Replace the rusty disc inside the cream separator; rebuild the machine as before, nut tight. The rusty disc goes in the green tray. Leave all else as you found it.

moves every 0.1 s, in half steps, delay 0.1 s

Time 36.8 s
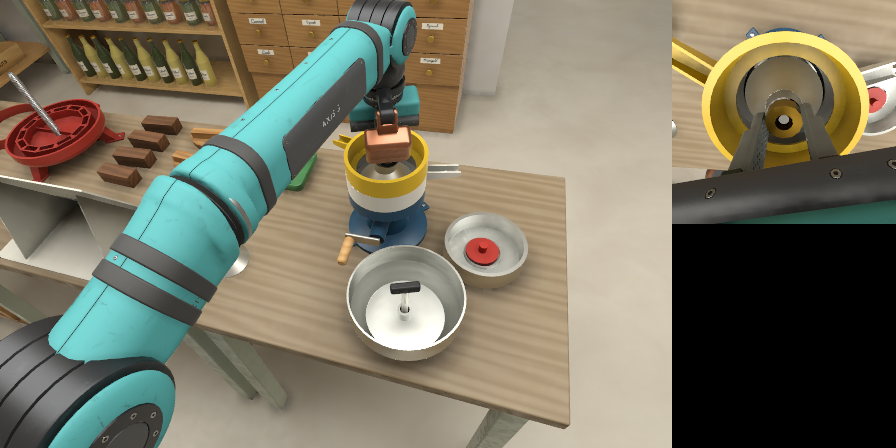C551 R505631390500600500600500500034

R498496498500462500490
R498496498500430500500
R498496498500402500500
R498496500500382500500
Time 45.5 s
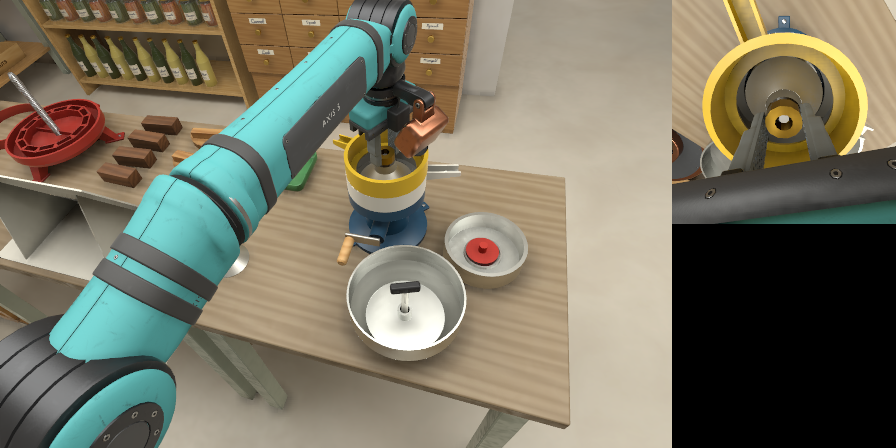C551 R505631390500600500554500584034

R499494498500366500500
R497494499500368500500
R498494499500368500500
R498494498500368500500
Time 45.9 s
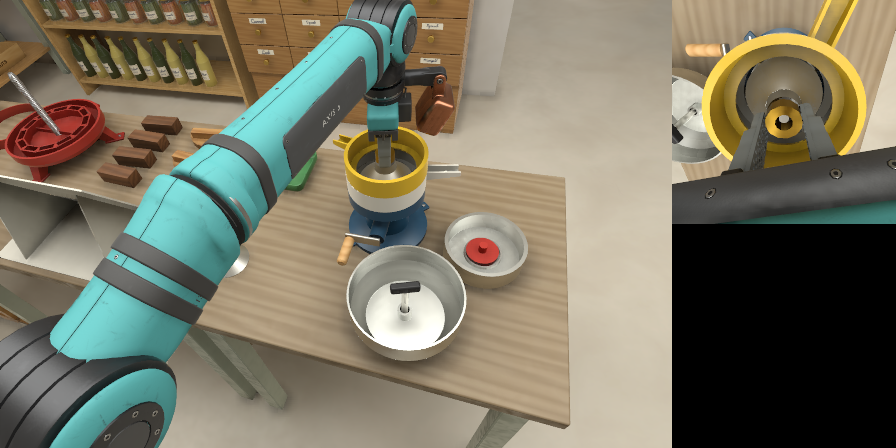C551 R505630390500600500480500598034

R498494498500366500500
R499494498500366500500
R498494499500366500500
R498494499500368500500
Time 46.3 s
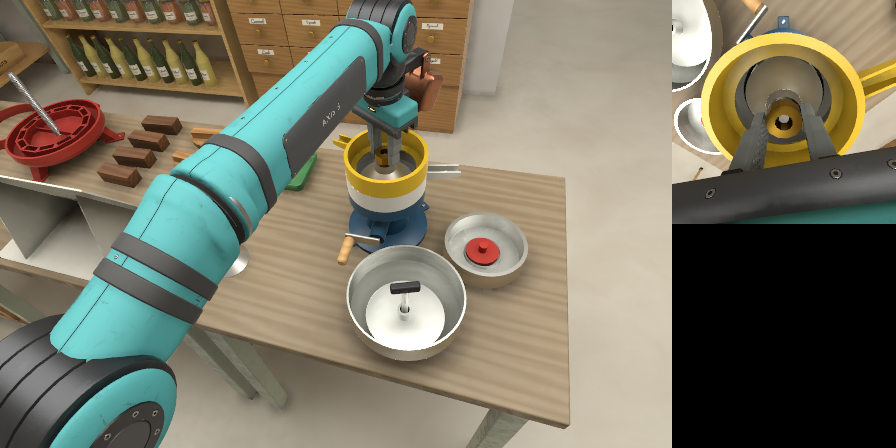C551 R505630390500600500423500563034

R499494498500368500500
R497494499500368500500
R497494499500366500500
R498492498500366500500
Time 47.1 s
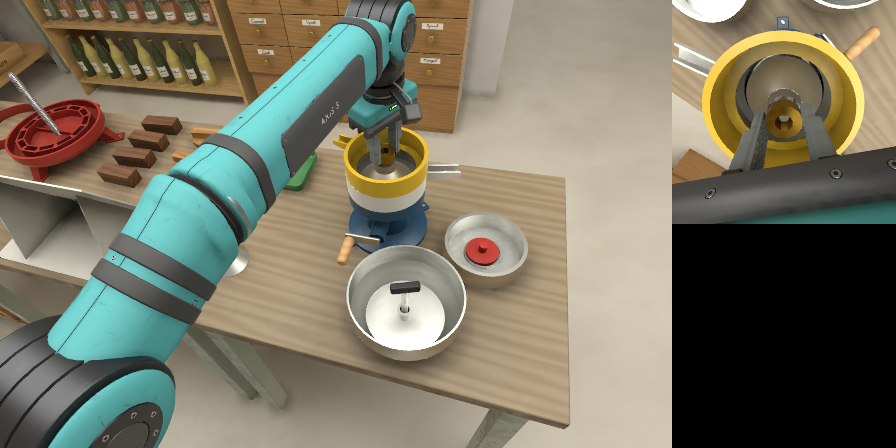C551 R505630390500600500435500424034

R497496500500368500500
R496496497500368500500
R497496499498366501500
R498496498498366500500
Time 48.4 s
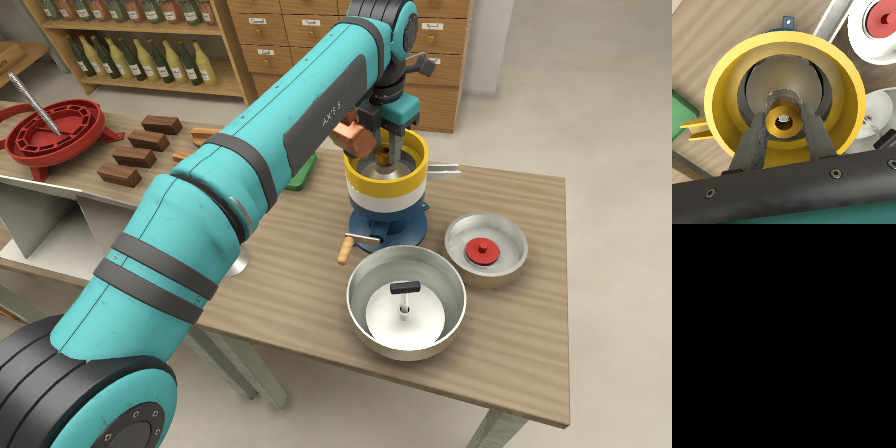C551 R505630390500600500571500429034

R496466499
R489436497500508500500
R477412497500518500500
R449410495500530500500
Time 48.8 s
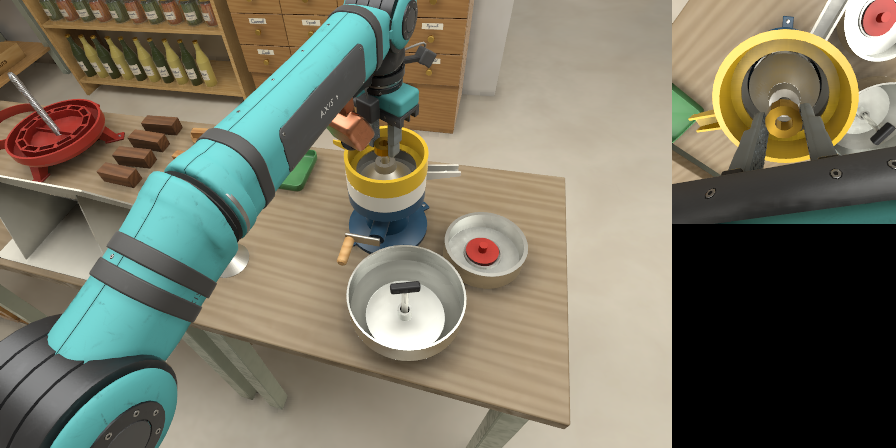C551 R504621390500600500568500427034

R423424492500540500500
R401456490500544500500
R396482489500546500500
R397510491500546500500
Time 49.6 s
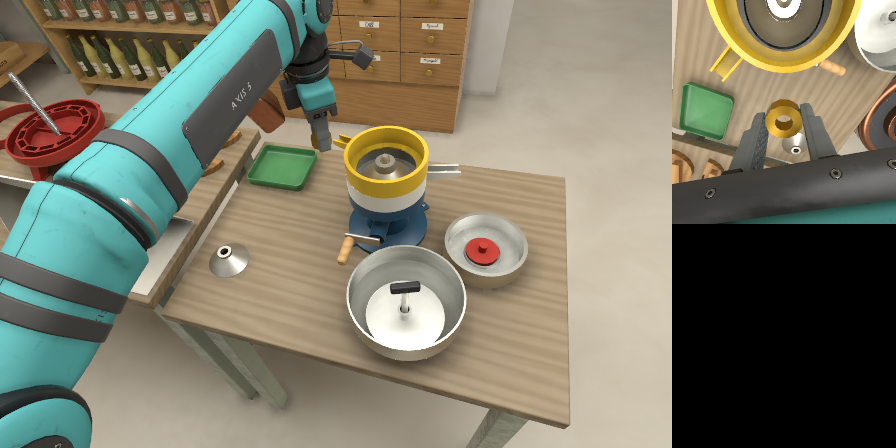C551 R474619388500600500523499403034

R432564500502546500500
R439570502502546500500
R445574505500546500500
R454578507500546500500
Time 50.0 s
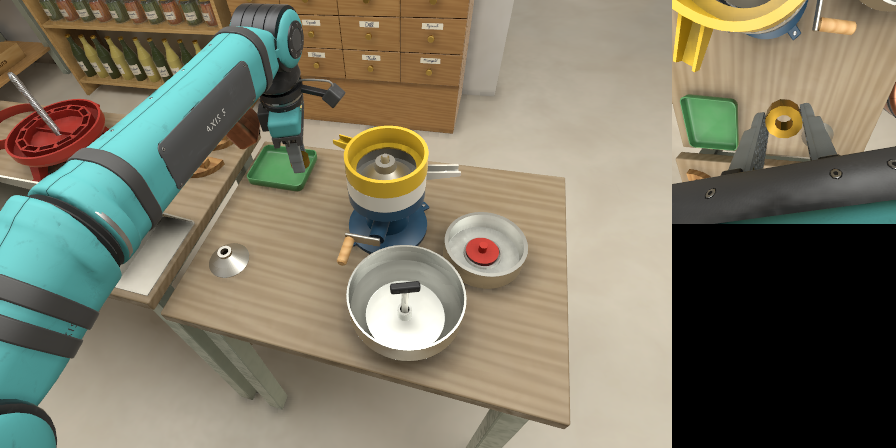C551 R464631388500600500496500400034

R462582510500546500500
R471588511502546502500
R478592512502546502500
R487596514500546500500
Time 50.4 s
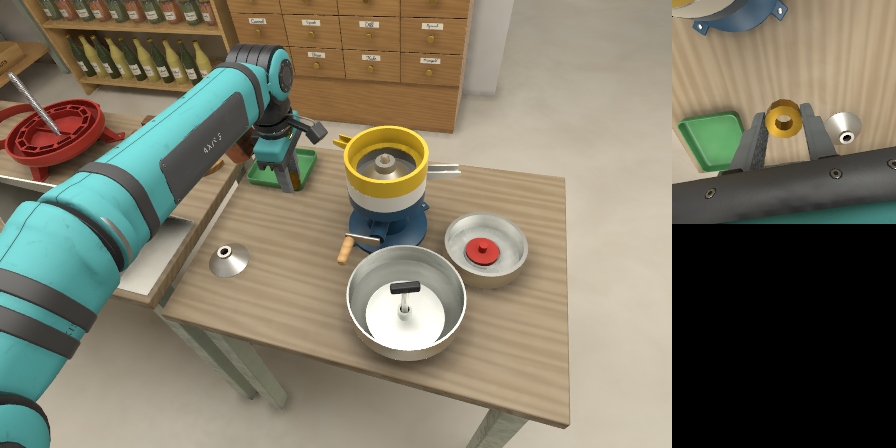C551 R458648391500600500466500406034

R495600516500546500500
R500608517500544500500
R505612515500544500500
R506608510502536499500
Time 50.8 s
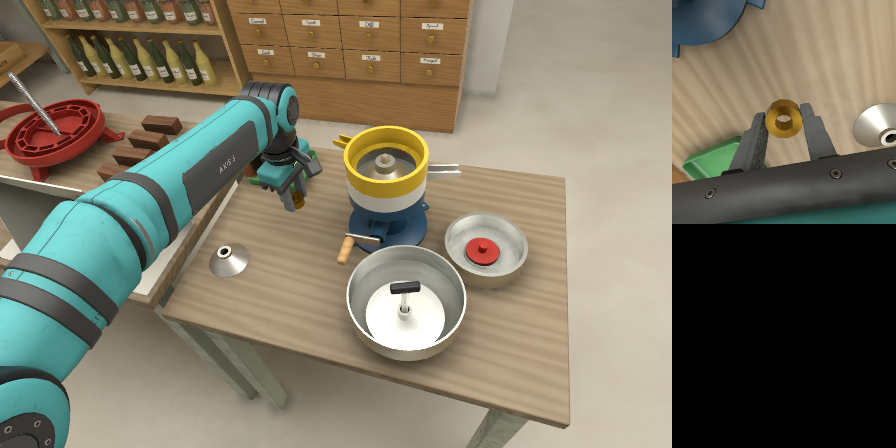C551 R458664394500600500445500416034

R506598506500528500500
R503574500
R500550500
R499526498
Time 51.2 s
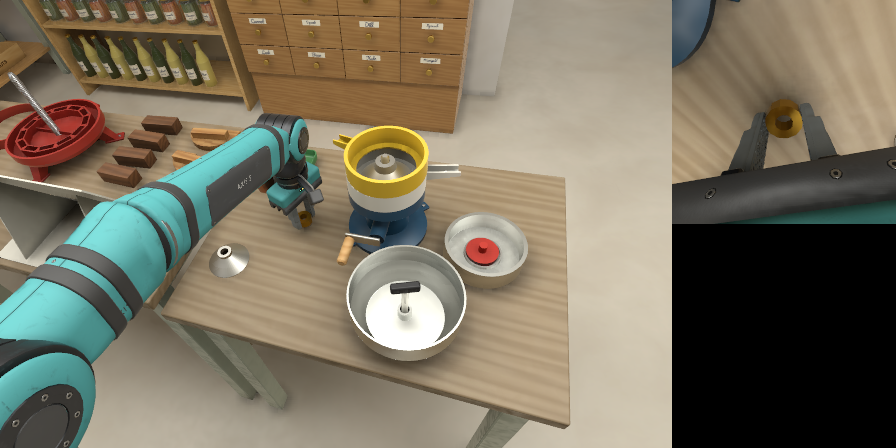C551 R459679395500600499435499424034

hold
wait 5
R502498499
hold
hold
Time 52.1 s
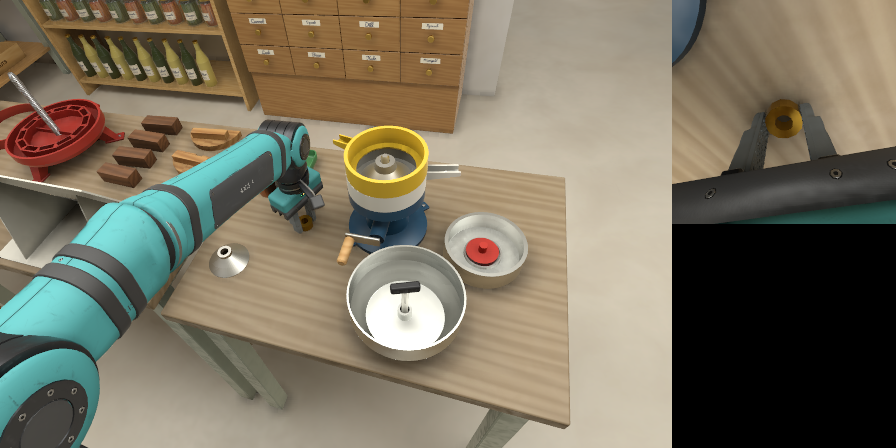C551 R459680394500600499435500424034

hold
R499498498502500499516
hold
hold
hold
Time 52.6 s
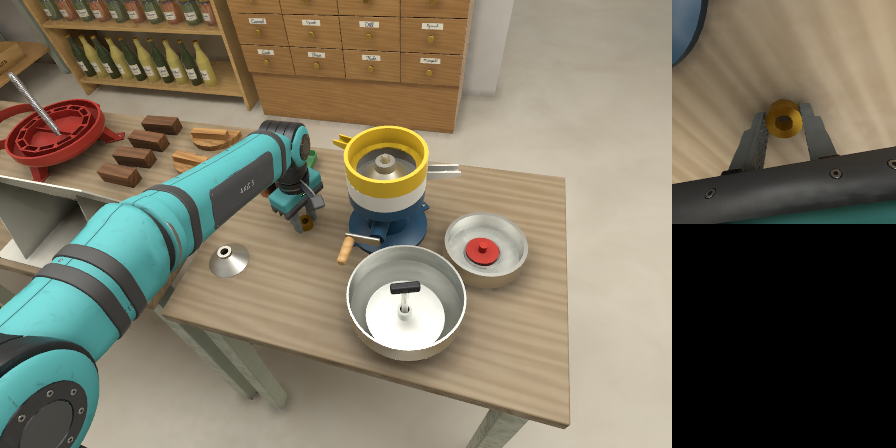C551 R459680394500600500435500424034

hold
hold
hold
hold
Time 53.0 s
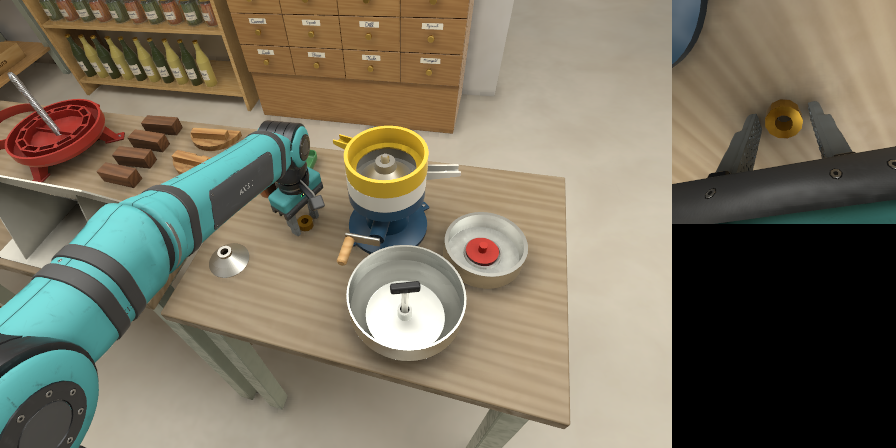C551 R459680394500600500435500424050

R500484500
R500466500500502500500
R500432500500508500500
R502404499500514500500
R506380500500522500500
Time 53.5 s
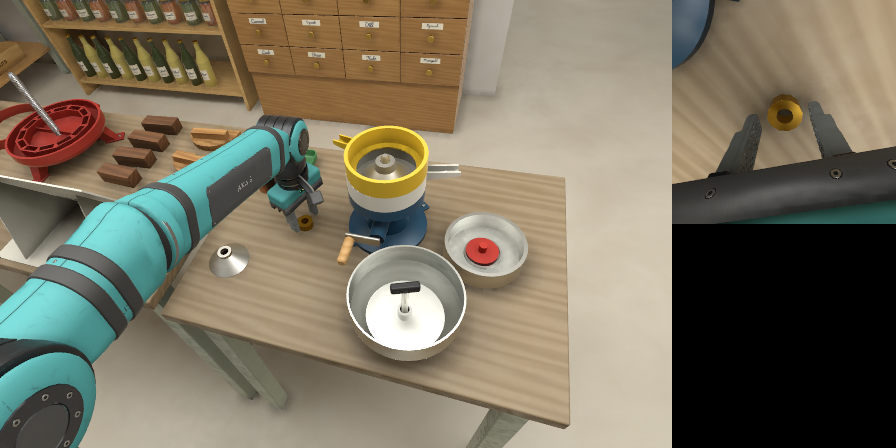C551 R459671395500600500433500426050

R513366502500528500506
R518360502500532500500
R526360502500534500500
R535362499500536500500
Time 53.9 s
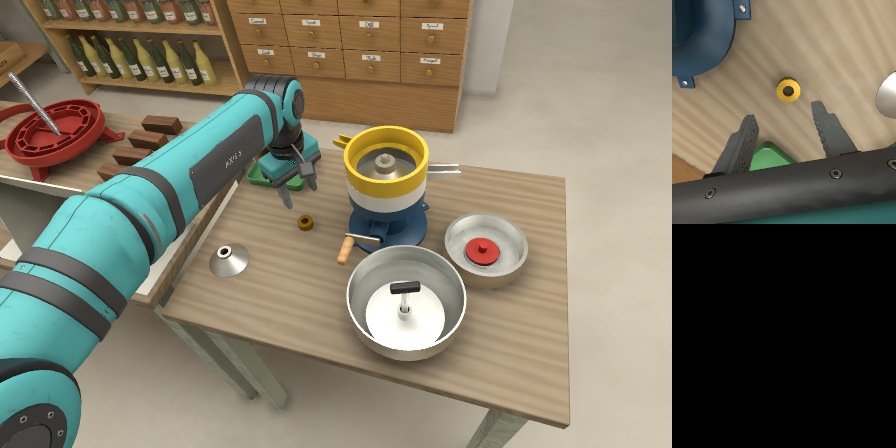C551 R461652395500600500422500437056

R545366497500538500500
R559372492500538500500
R575382489500538500500
R593400486500538500500
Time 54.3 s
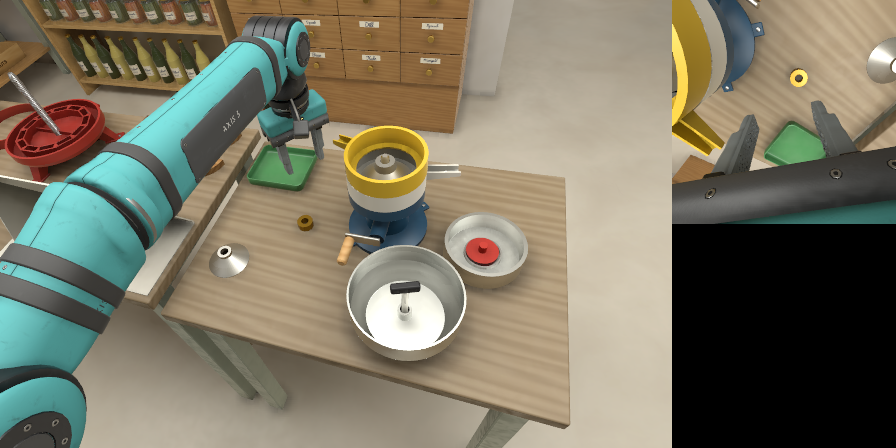C551 R471627395500600500409500458056

R609420484500538500500
R621450482500536500500
R629482480500534500500
R622520480500532500500
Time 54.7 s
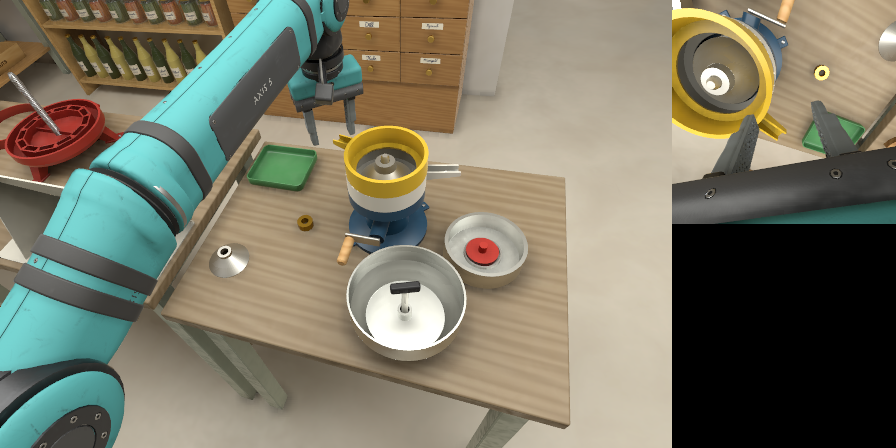C551 R491617392499600500402499478056

R604554482498528498500
R567576487498520498500
R533584492500512498500
R509570495
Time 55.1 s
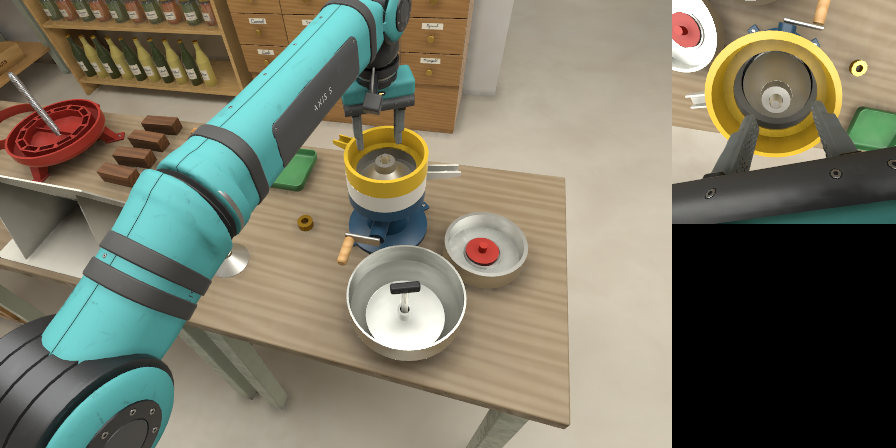C551 R504626390499600500400499491056

R500552496
R498526498
R498512498
hold
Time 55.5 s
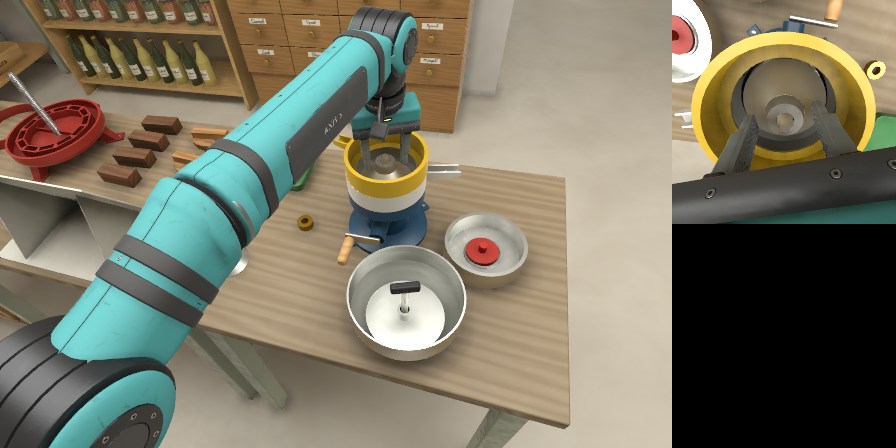C551 R505635390500600500400500492056

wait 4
R498496500
R496496500
hold
hold
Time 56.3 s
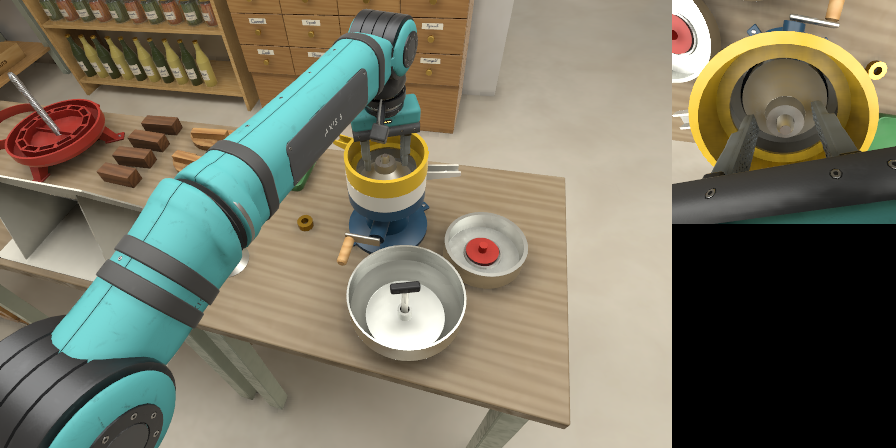C551 R505635390500600500400500492056

R498496498
hold
hold
R498496498500500500460
R498496498500500500460
R498496498500500500460
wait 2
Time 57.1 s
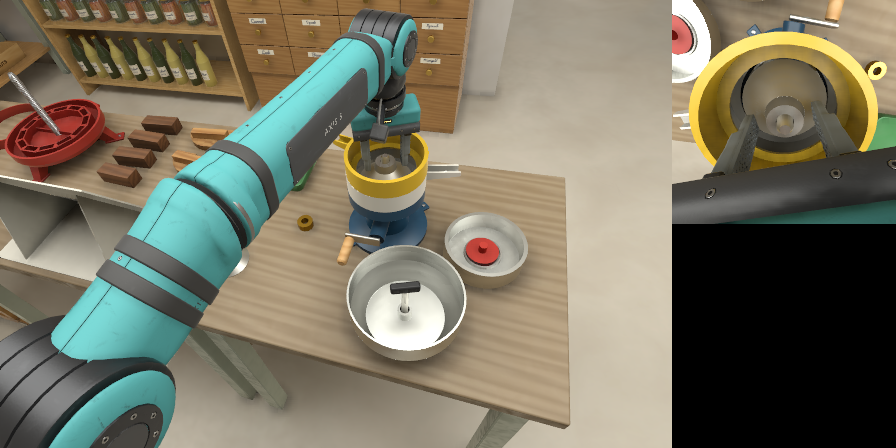C551 R505635390500600500400500492046

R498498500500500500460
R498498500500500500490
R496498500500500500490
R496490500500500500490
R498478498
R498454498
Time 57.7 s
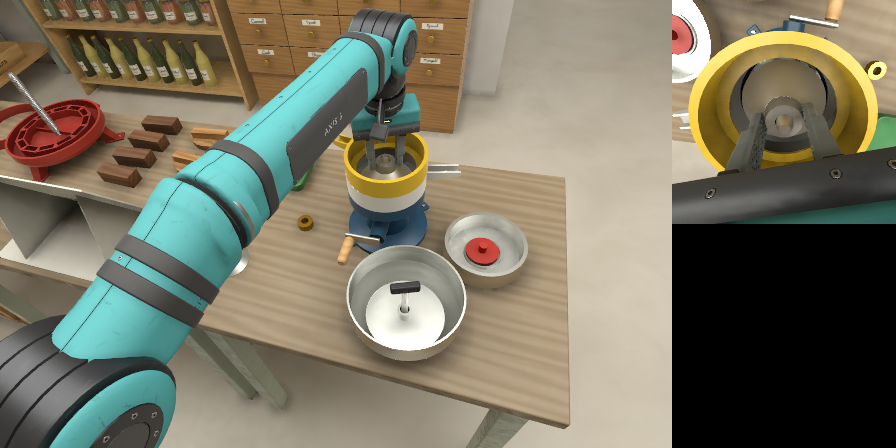C551 R505635390500600500400500492039

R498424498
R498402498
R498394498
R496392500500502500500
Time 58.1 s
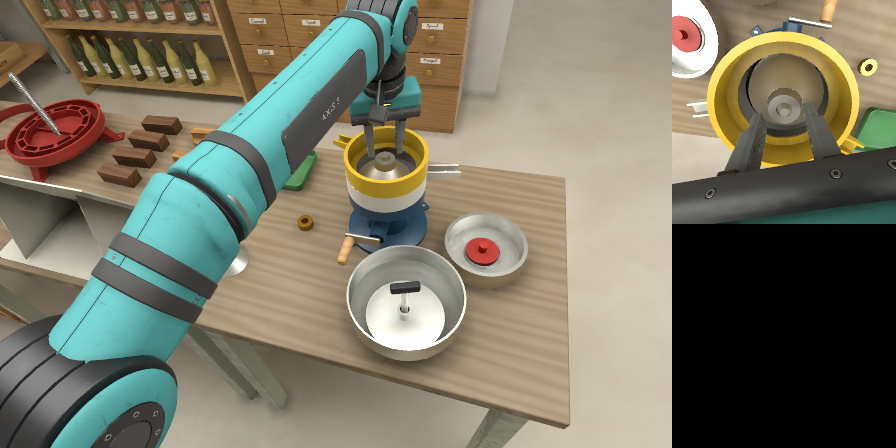C551 R505623390500600500400500492033

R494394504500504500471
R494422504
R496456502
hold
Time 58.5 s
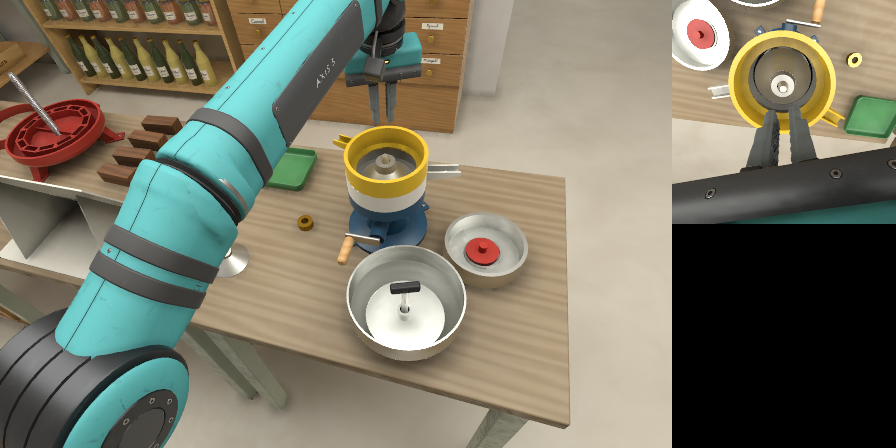C551 R504607390500600500400500494000

hold
R498498498500502500540
R498508498500508500540
R498520498500516498540
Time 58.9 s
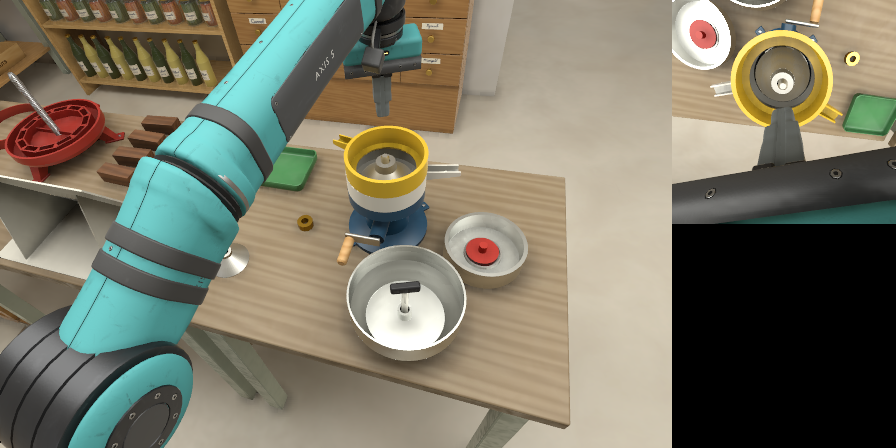C551 R505607390500600500400500494017

R498532496500526498529
R498540496500536500500
R498542496500540500500
R498544496500542500500
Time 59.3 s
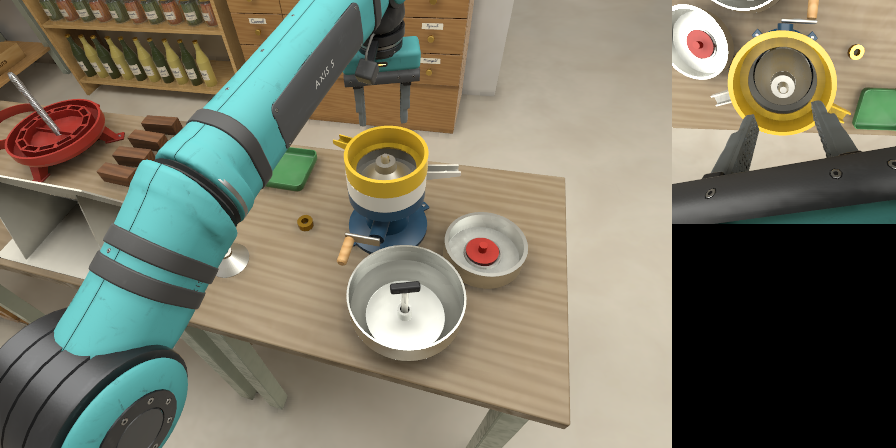C551 R505613390500600500401500510057

R497542496500544500500
R497542496500544500500
R499546496500544500500
R499552496500540500500
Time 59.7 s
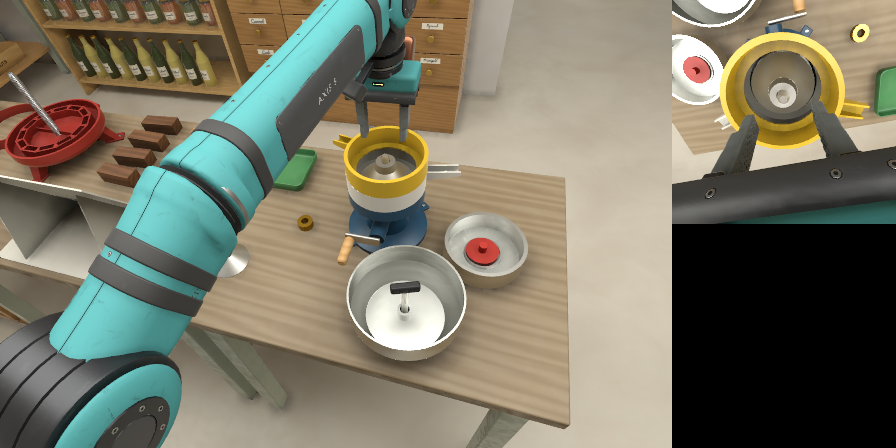C551 R505621390500600500408500538057

R498560496500528500500
R497562499
R497556499
R497542499
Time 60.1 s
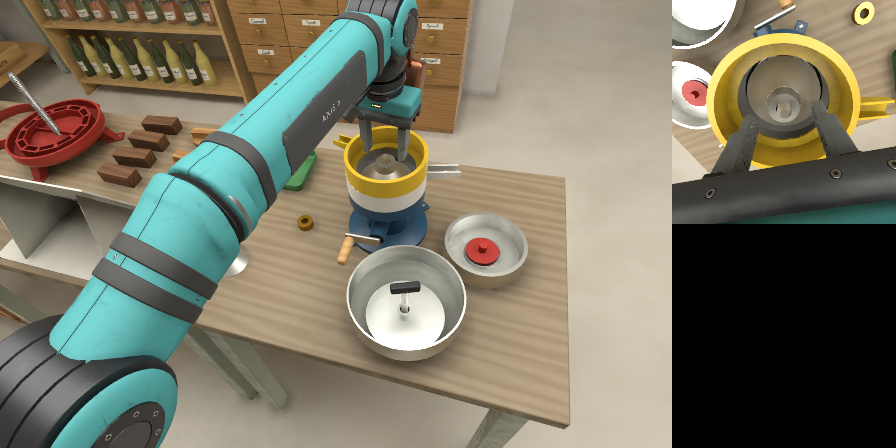C551 R505631390499600500413500549057

hold
R498508497
hold
hold
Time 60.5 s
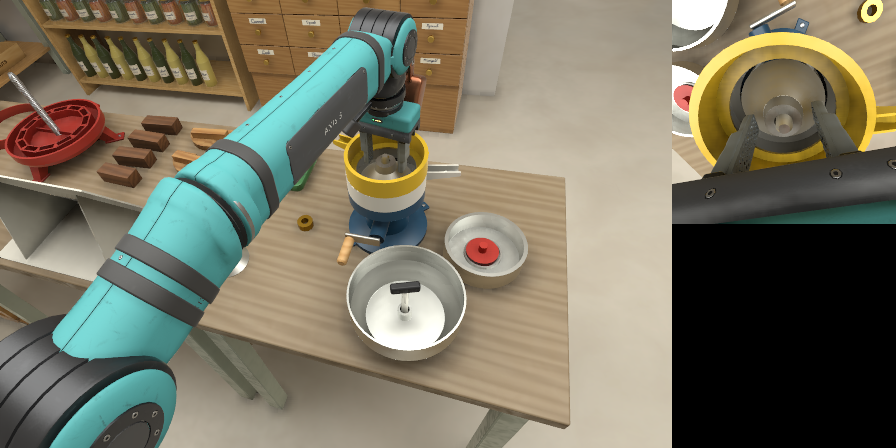C551 R505635390500600500413500549057

R497496499
hold
R497496499502500499460
R497498499502500499460
R499496498500500500460
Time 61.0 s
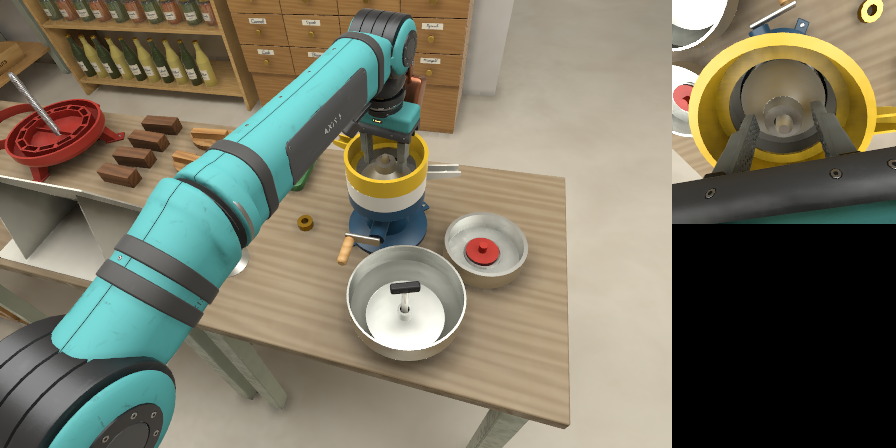C551 R505635390500600500413500549039

R499496498499500498461
hold
R496498497
R496490497500502500500
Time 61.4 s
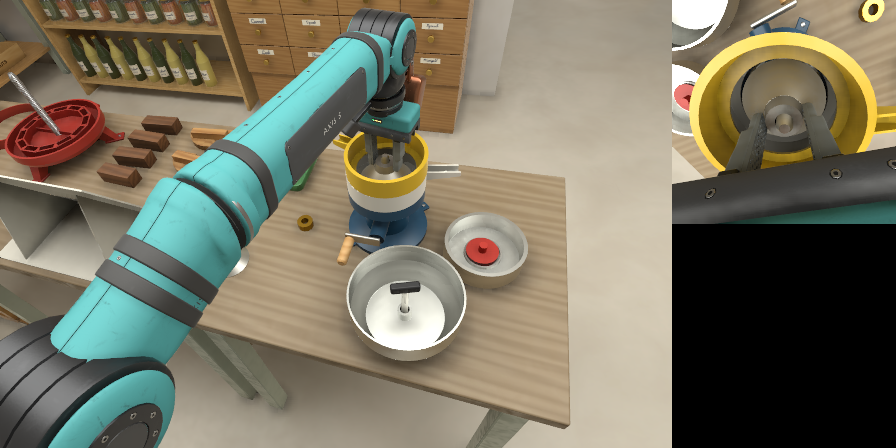C551 R505635390500600500413500549038

R497478499
R497454499
R499426498
R496404498502500499500
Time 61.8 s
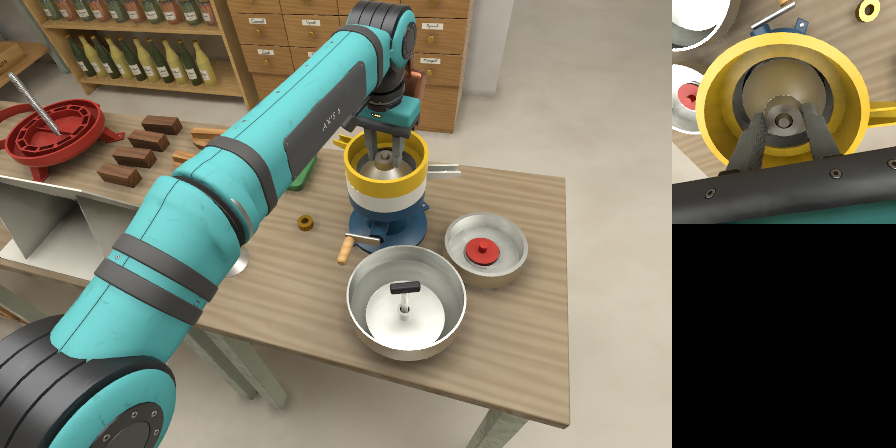C551 R505629390500600500413500550038

R496392498
R496390500
R496390505
R488400523
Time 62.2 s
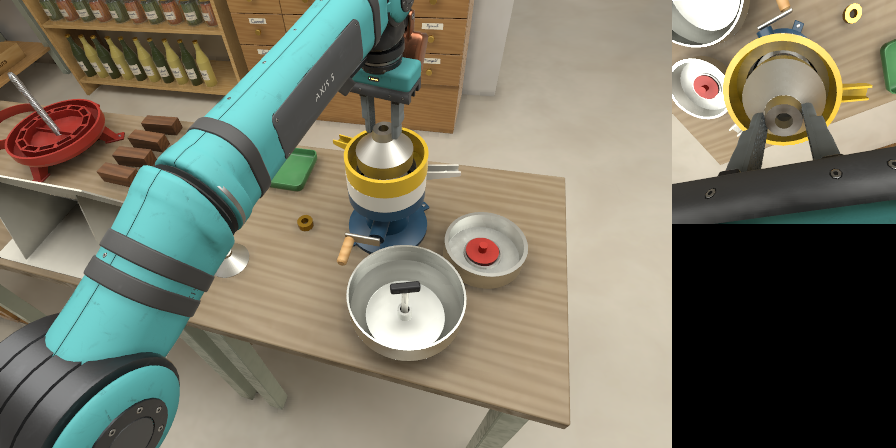C551 R505612390500600500413500550038

R475412553
R458436584
R446464607
R438490617
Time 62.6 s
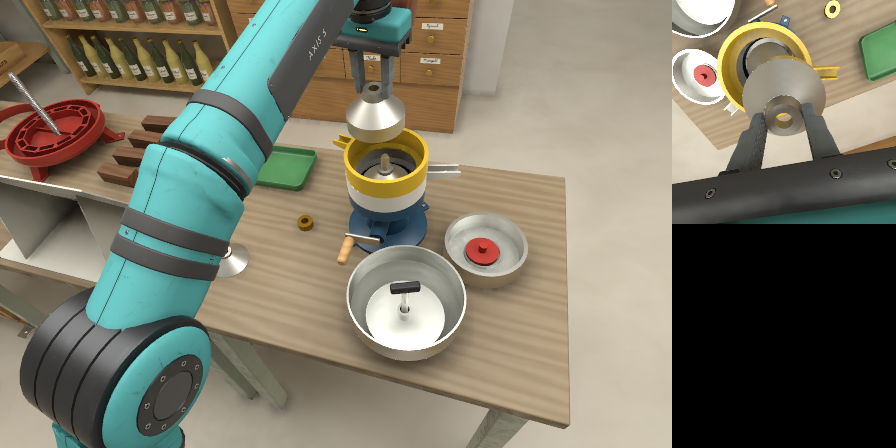C551 R498600404501600500413500550038

R434510618
R433532612
R436554606
R443576593500502500500
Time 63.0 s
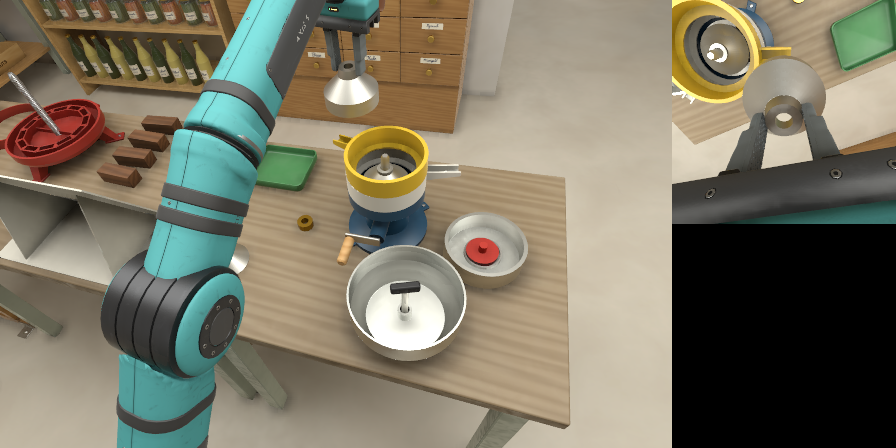C551 R489604422501600500413500550038

R453594578500504500500
R463610560500508500500
R474622543500512500500
R485628525502516499500
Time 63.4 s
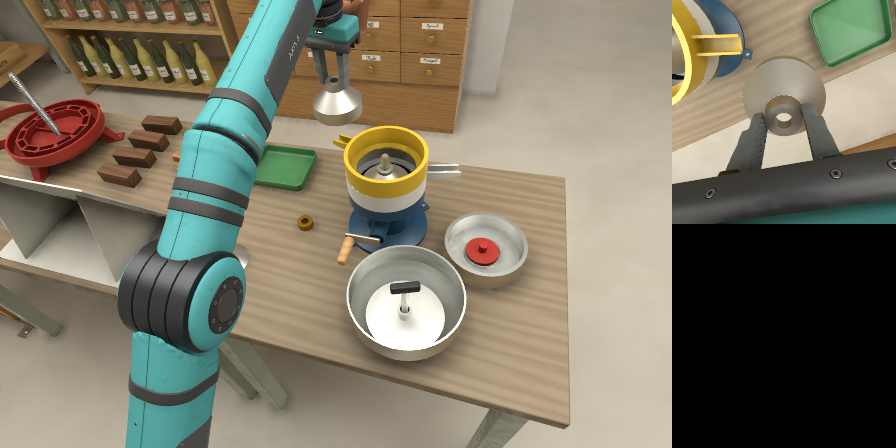C551 R482625434500600499416501554038

R494632513502518499500
R503632501502518499500
R509634491500516500500
R510626487500514500500
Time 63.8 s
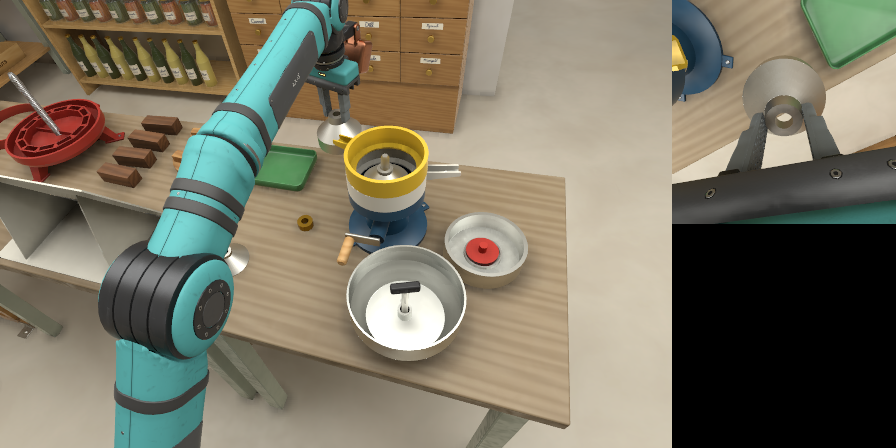C551 R483648435501600500422501562038

R507612489500510500500
R502590493
R500564497
R499536496
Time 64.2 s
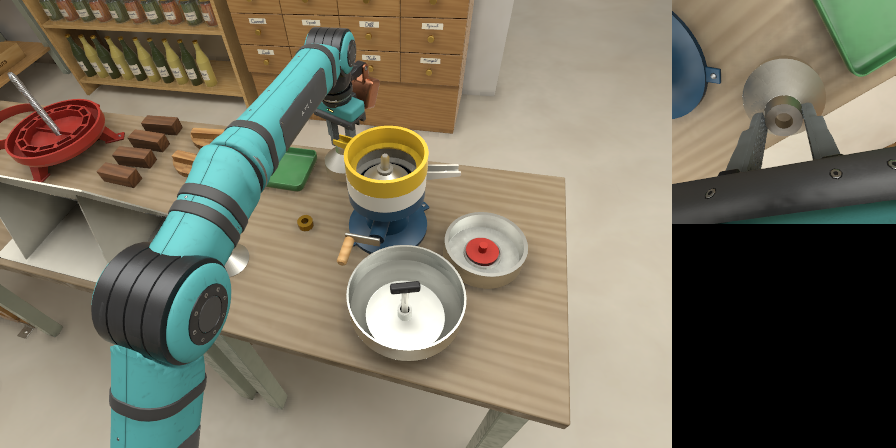C551 R484663434501600500424501565038

hold
R499502498
hold
hold
R499498498500502500518
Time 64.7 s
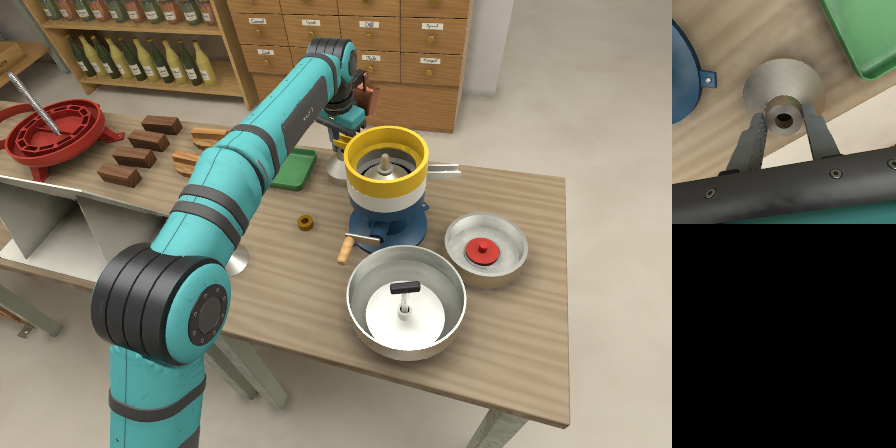C551 R484665434501600500424501565038

hold
hold
hold
R499494498
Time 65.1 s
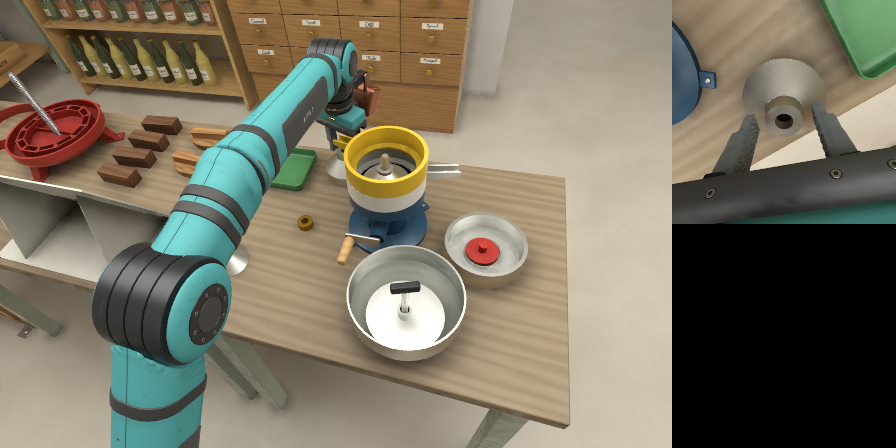C551 R484665434501600500425501566056

hold
hold
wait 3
R497482500501498502500
R497464497
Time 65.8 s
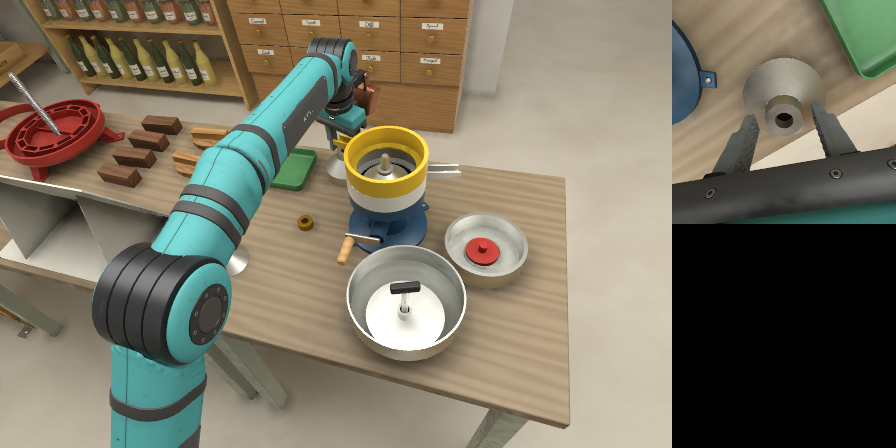C551 R484664434500600500424500565056

R500430494500496500500
R504402489500494500500
R512378480500492500500
R517368467500490500490
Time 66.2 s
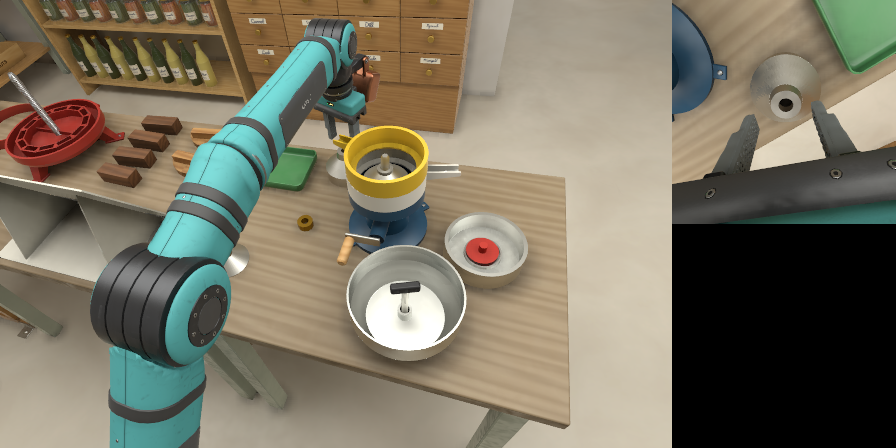C551 R485651433500600500422500563056

R526368453500490500500
R533374438500488500500
R540384424500488500500
R544396411500488500500
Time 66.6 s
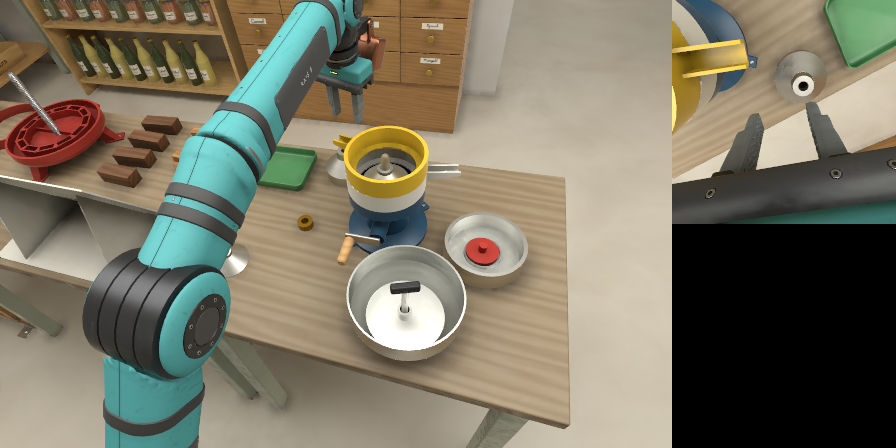C551 R490630424500600500418500558046

R545414397500488500500
R548434385500488500500
R547464376499490498500
R549494375499490498500
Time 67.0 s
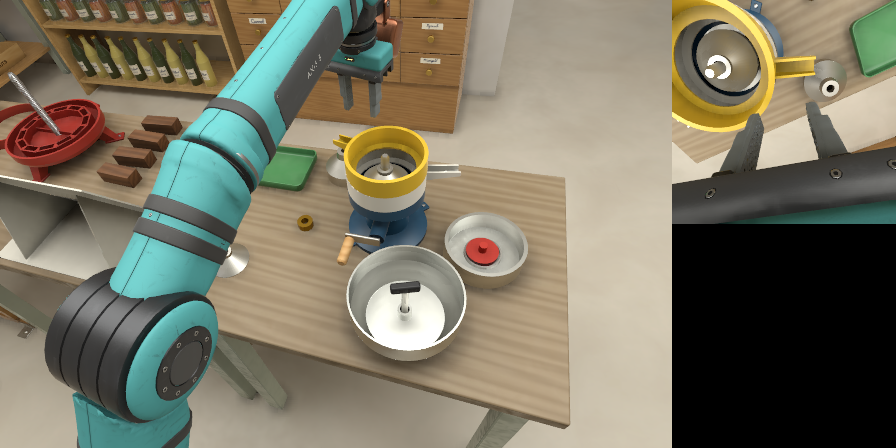C551 R498618406500600500415500552046

R540536393
R531566419
R517588453
R506592478
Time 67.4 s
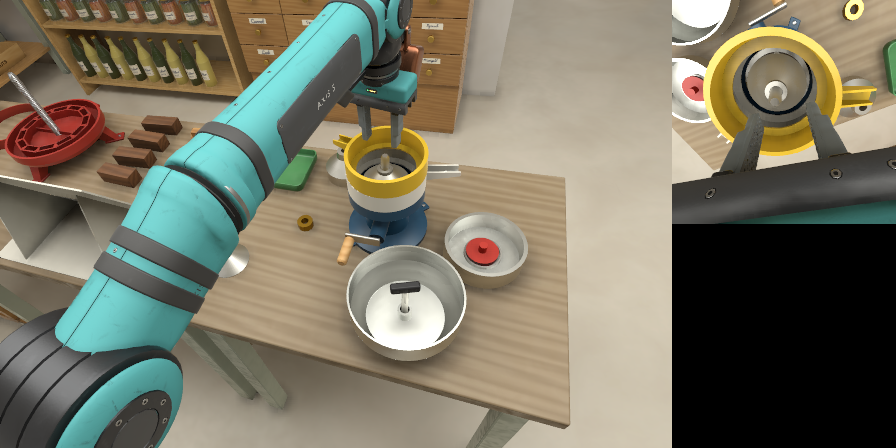C551 R504627391500600500413500550046

R500576491
R498554497
R498526497
hold
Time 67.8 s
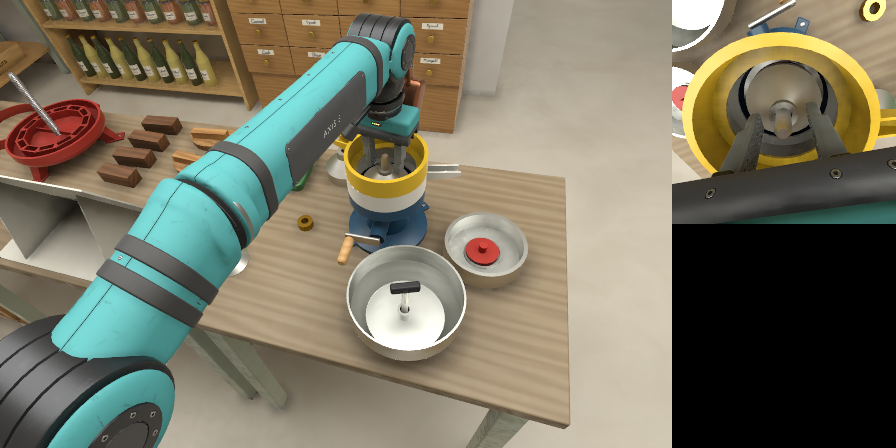C551 R505638390500600500413500550046

R499500498
hold
hold
R497496499500500500460
R497496499500500500460
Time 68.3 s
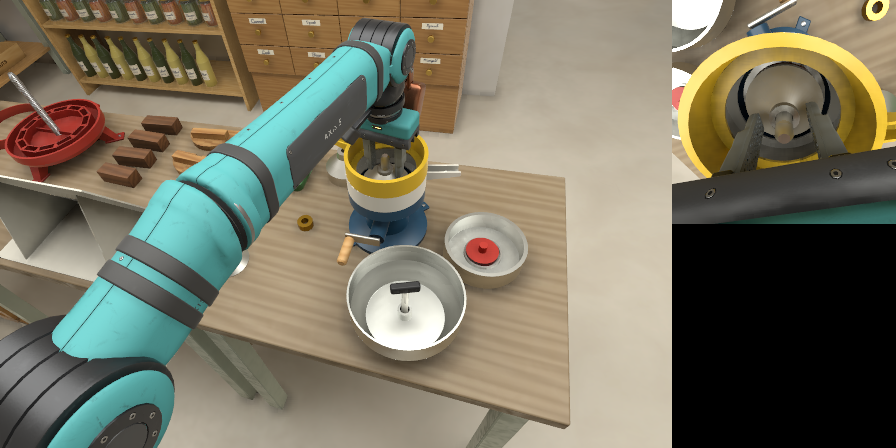C551 R505638390500600500413500550038

R497498499500500500463
hold
R497490499
R497478499
R498454497
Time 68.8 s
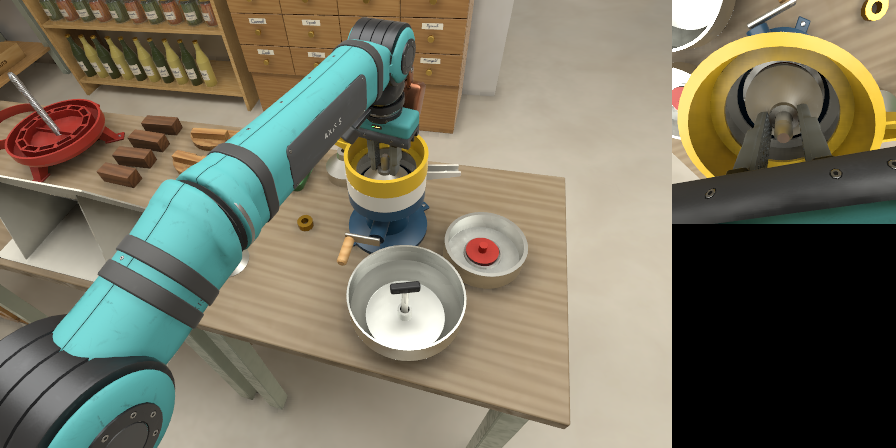C551 R505637390500600500413500550028

R498428497
R498406497
R497396499
R485394495
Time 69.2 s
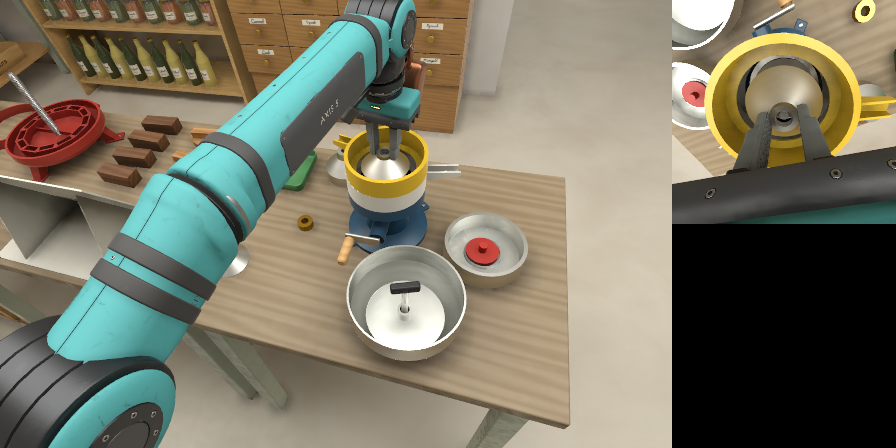C551 R505624390500600500413500550028

R465398488
R435414475
R405440462
R385476455500498500500
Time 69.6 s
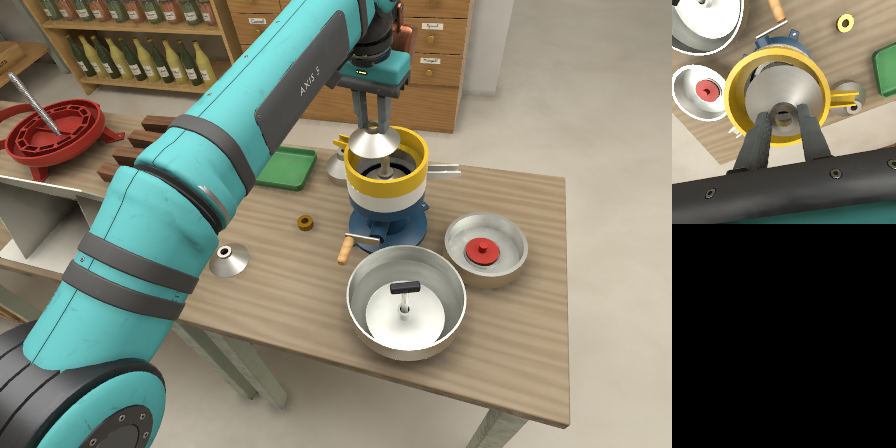C551 R494609386500600500413500550028

R378510452
R382540454501496502500
R392566455
R403584458501496502500
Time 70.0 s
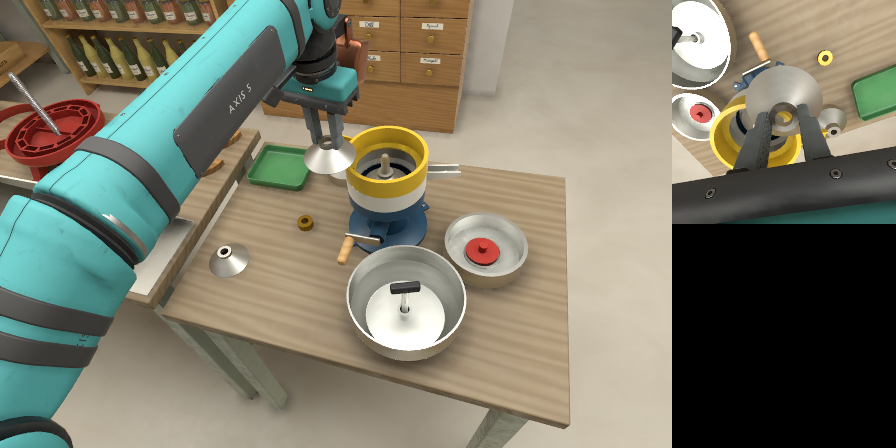C551 R477615379500600500412500548028

R414598460500496500500
R426608465500496500500
R437616468500496500500
R448622471500496500500
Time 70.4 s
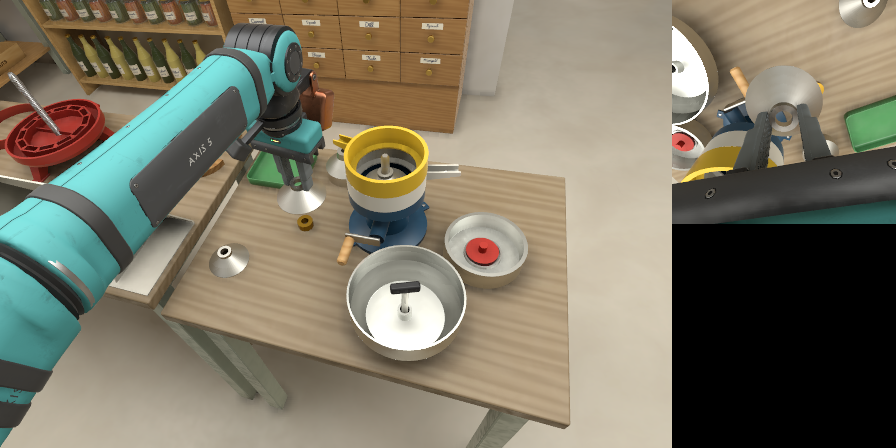C551 R464633373500600500411500546028

R457624473500496500500
R465628475500496500500
R472630480
R481624485501496502500
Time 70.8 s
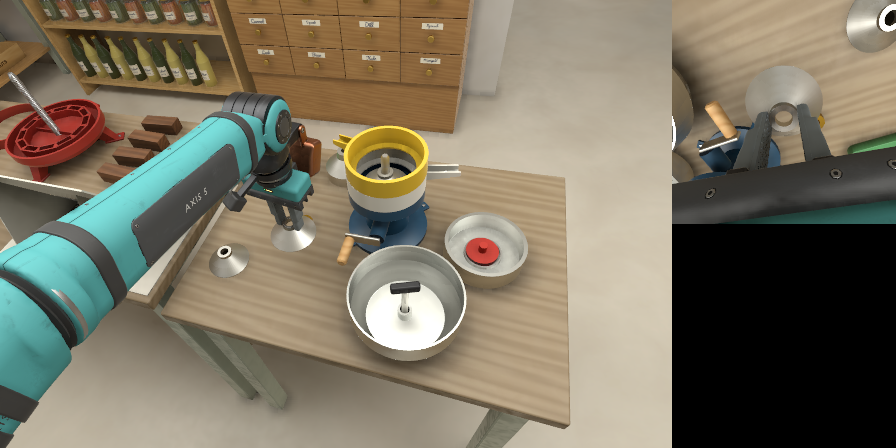C551 R457655369500600500410500544028

R488612490
R495588494
R498564496
R499536498
